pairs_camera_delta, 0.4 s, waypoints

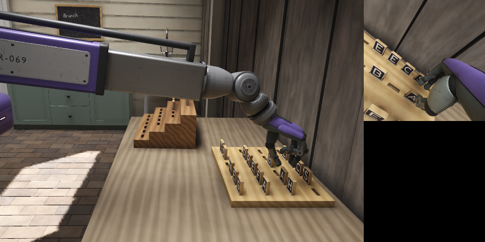R 260 100 749, 8 95 29, 100 -8 2, 21, tips 15 30 122, 24 65 123, 6 66 123, -9 31 78, -18 32 70. Base. Camera 382, 3 -96 -29

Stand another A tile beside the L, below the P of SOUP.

position x=+0 y=+23 z=+7 grip=+1 thumb thumb_x=+0 thumb_y=+0 thumb_z=+0 index index_x=+0 index_y=+1 index_z=+0 middle middle_x=+0 middle_y=+0 middle_z=+0 ring ring_x=+0 ring_y=+0 ring_z=-1 little little_x=+0 little_y=+0 little_z=+1
